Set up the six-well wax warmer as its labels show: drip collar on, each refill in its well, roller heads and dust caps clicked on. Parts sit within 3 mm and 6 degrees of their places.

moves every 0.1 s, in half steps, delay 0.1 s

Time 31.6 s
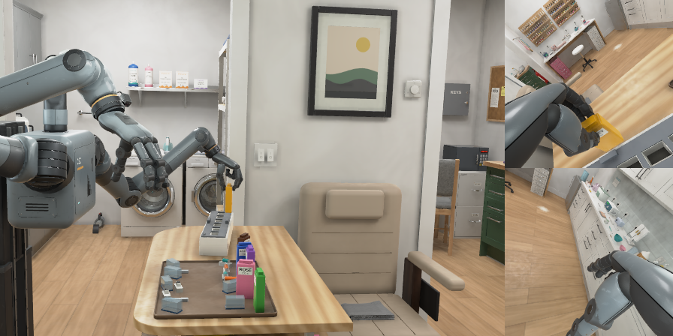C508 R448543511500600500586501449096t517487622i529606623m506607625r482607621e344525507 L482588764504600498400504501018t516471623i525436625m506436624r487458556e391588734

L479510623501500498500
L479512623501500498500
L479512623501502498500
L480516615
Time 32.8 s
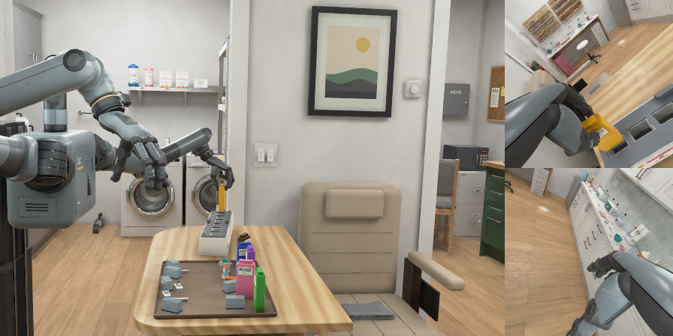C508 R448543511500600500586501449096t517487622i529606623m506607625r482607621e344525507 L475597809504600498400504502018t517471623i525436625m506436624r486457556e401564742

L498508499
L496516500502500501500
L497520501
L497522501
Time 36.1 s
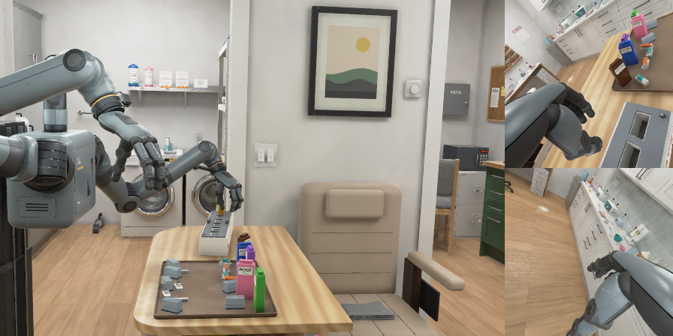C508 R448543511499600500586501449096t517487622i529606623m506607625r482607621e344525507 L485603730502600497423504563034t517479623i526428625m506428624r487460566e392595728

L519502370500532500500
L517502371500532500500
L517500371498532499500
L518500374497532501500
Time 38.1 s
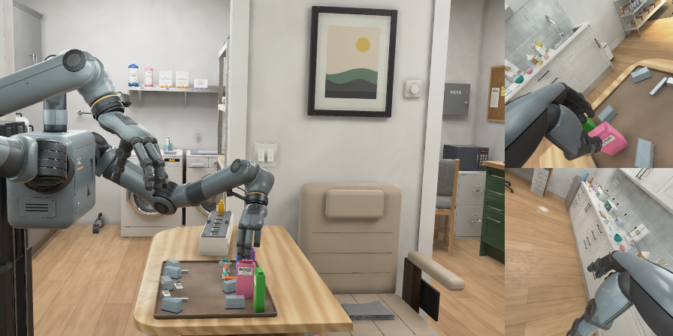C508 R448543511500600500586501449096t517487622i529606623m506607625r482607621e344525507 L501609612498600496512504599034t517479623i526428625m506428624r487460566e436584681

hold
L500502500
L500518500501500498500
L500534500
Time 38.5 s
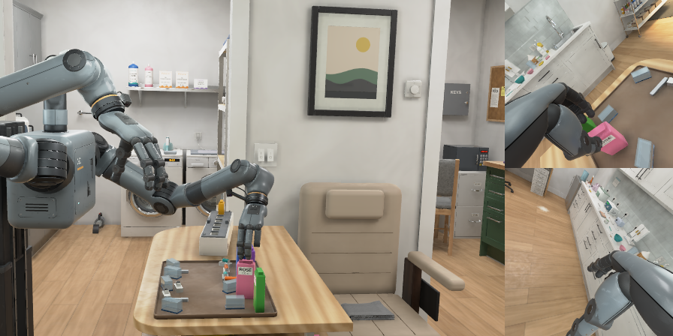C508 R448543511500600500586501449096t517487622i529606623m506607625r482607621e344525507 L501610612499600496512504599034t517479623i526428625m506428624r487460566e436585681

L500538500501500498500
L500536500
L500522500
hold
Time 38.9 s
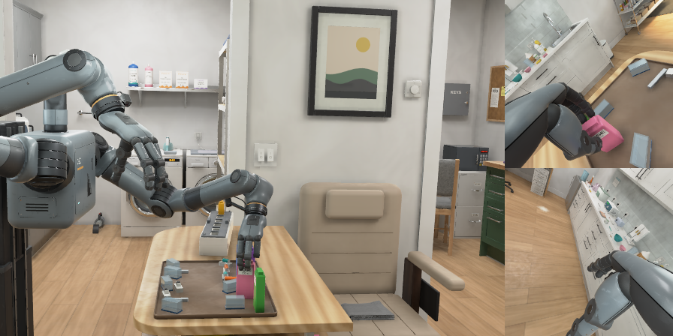C508 R448543511500600500586501449096t517487622i529606623m506607625r482607621e344525507 L501617612499600496512504599034t517479623i526428625m506428624r487460566e434587681

L499500502
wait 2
L500500500
Lt500496500i499506499m500504500
hold
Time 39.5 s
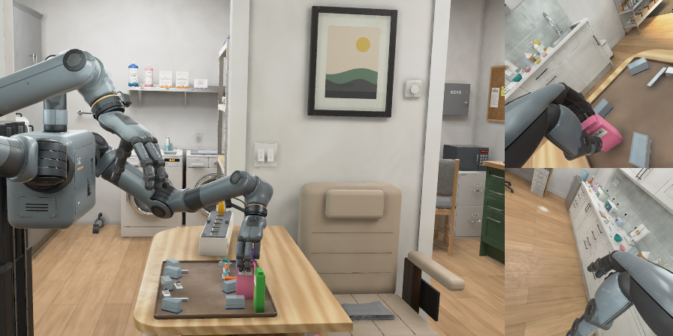C508 R448543511500600500586501449096t517487622i529606623m506607625r482607621e344525507 L501617612499600496512504599034t517479623i526428625m506429624r487460566e434588681

L500500500t500496500i499505500m500504500
Lt500496500i500504500m500504500
Li500503500m500504500
Lt500497500i500505500m500504500
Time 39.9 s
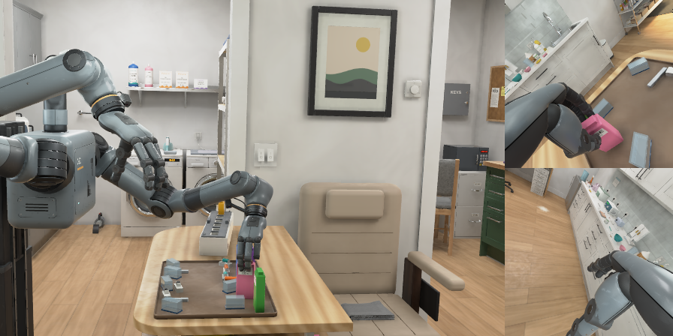C508 R448543511500600500586501449096t517487622i529606623m506607625r482607621e344525507 L501617612499600496512504599023t517474623i525435625m506434624r487460566e434588681

Lt500501500i500499500m500502500
Lt500491498i500503499m500503499r500500499
L500486500t501481495i499508498m500507497r500500497
L500464500t502474491i499512496m500511495
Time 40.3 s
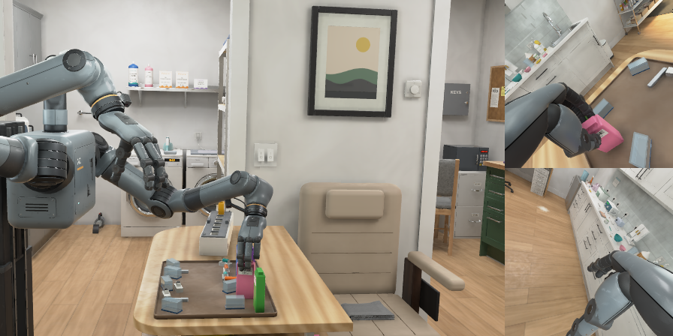C508 R448543511500600500586501449096t517487622i529606623m506607625r482607621e344525507 L501617612499600496512504599020t517473623i525435624m506436624r487460566e434587681

L499434502i499512496r500500497
L499404504t503476492i499514496m500513495r500500497
L496390522500494500500r500500497
L491392550500486500500r500500497
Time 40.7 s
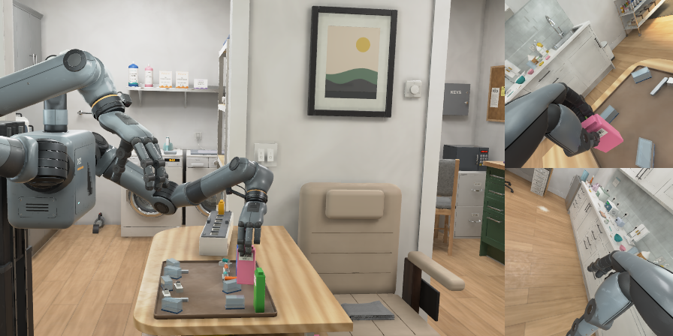C508 R448543511499600500586501449096t517487622i529606623m506607625r482607621e344525507 L501600613500600496511504599018t516471623i525436625m506436624r487460562e438582683

L486412583500478500500r500500497
L482440609500472500500
L481468624499468502500i499513495r500499498e464516585
L481486630501466503500e454514594
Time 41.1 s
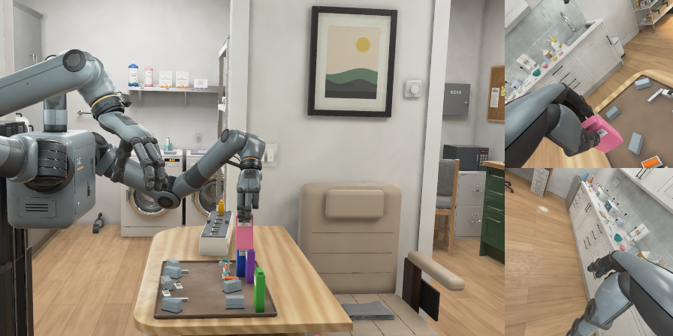C508 R448543511499600500586501449096t517487622i529606623m506607625r482607621e344525507 L498584632501600496493504600018t516471623i525436625m506436624r487460559e433583698

L481498630501466503500e446518586
L479504629499466502500r500499499
L481504630500466500500
L481504630502466501500
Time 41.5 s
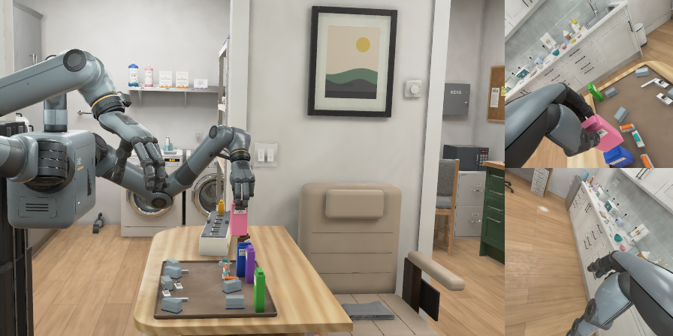C508 R448543511499600500586501449096t517487622i529606623m506607625r482607621e344525507 L494583661501600496467504594018t516471623i525437624m506436624r487458557e420588715

L481504630501466503500e434500564
L481504630500466500500e431492565
L481502628500466500500e434494553
L480502627500466500500e442498537
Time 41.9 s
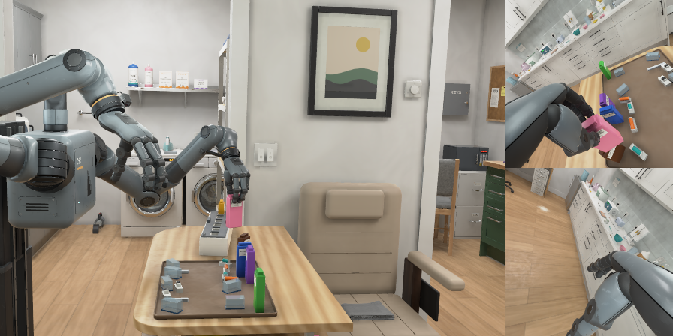C508 R448543511499600500586501449096t517487622i529606623m506607625r482607621e344525507 L490584690502600496443504582018t516471623i525437624m506436624r487458557e405587728

L480502627502466501500t504475492r500499499
L481504628502466501500
L481504628499466502500
L481502628500466500500
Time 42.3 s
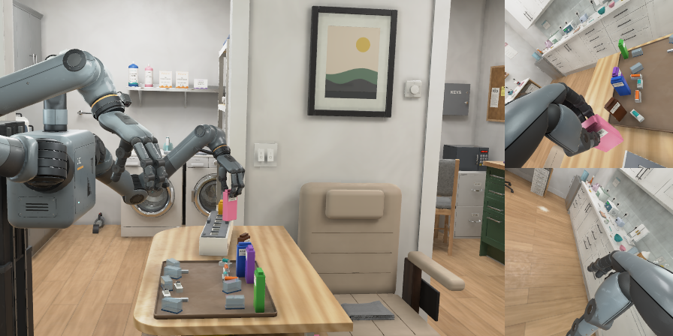C508 R448543511500600500586501449096t517487622i529606623m506607625r482607621e344525507 L485585719503600497424504565018t517471623i525437624m506437624r486457556e394587734

L481502628502466501500
L481502628502466501500
L481504628500466500500
L480504627500466500500
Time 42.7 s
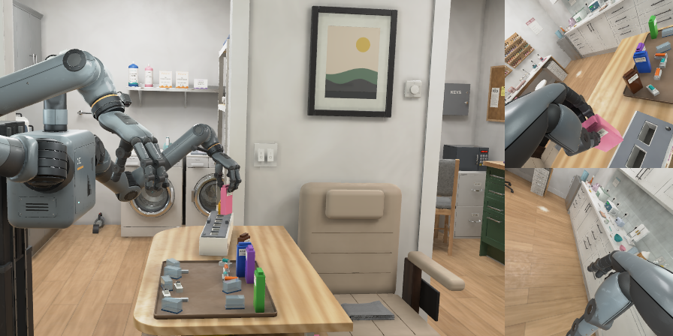C508 R448543511500600500586501449096t517487622i529606623m506607625r482607621e344525507 L481586747503600497410504543018t517471624i525437624m506437624r486457556e388584737

L480506627502466501500
L481508628502466501500
L484518623500466500500
L484528610501470498500
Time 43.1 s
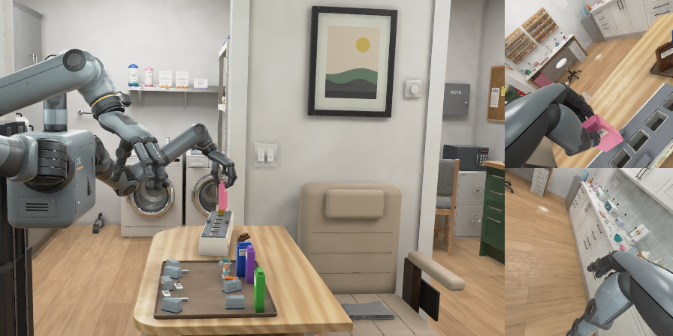C508 R448543511500600500586501449096t517487622i529606623m506607625r482607621e344525507 L477588776503600498402504518018t517471624i525437624m506437624r486457556e387579740

L488538584503478499500
L493542549502486501500
L498532521502494501500
L500514504
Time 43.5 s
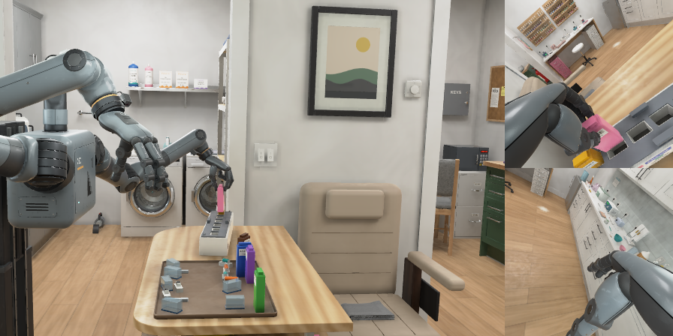C508 R448543511500600500586500449096t517487622i529606623m506607625r482607621e344525507 L474596792504600498400504503018t517471624i525437624m506437624r486457556e387579741

hold
hold
L501500498
hold
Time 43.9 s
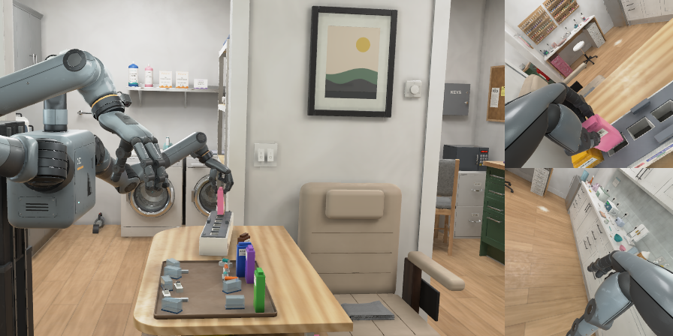C508 R448543511500600500586501449096t517487622i529606623m506607625r482607621e344525507 L474597792504600499400504503018t517471624i525437624m506437624r486457556e387579740

L500502500
L498510499502500501500
L496522499
L496530499
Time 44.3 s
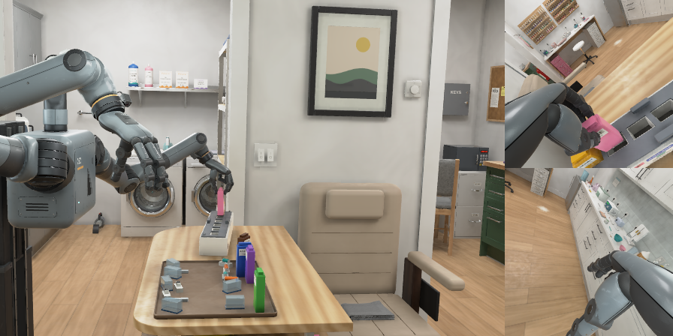C508 R448543511499600500586501449096t517487622i529606623m506607625r482607621e344524507 L474599792503600500400503503018t517471624i525437624m506437624r486457556e386580740

L500534500
L500546500
L500556500
L500548500
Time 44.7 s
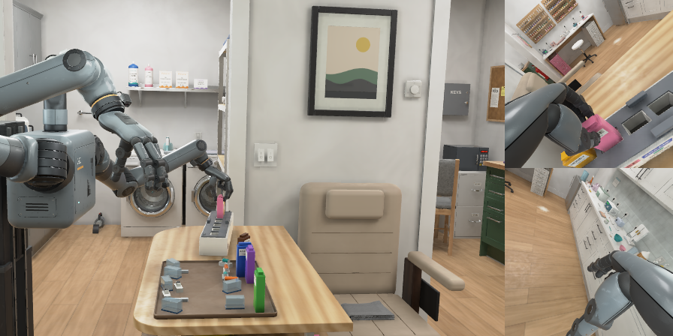C508 R448543511500600500586501449096t517487622i529606623m506607625r482607621e344525507 L474608792503600499400503503018t517471624i525437624m506437624r486457556e385584738

L501532498
L501516498
hold
hold
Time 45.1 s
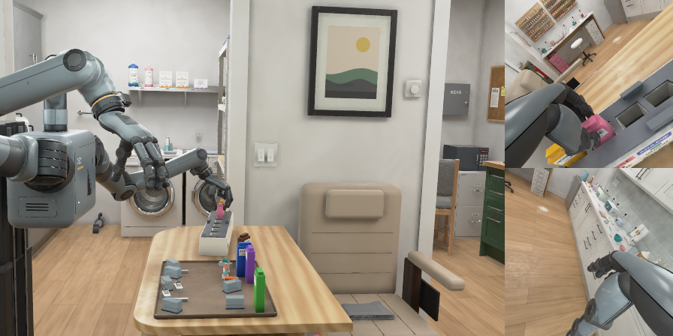C508 R448543511500600500586501449096t517487622i529606623m506607625r482607621e344524507 L474614792503600500400503503018t517471624i525437624m506437624r486457556e385585737

hold
L500504500t503481494i499510497m500509496
L500506500t501493498i500503499m500503499
L500504500t500501500i500499500m500499500
L500500500t500501500i500499500m500499500
L500482500t500502500i500498500m500498500
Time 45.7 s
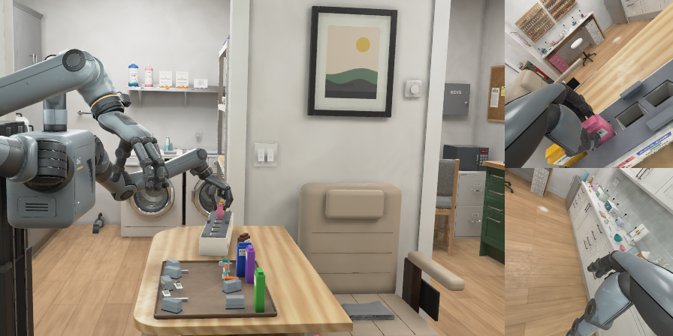C508 R448543511500600500586501449096t517487622i529606623m506607625r482607621e344525507 L474614792503600500400503503022t517473624i525435625m506435625r486457556e385585737

L500460494t500502500i500498500m500498500
L506448464500498500500t500505500i501495500m500494500r500501502
L511450429t500505500i501495500m500494500r500501505
L516466401r500501505
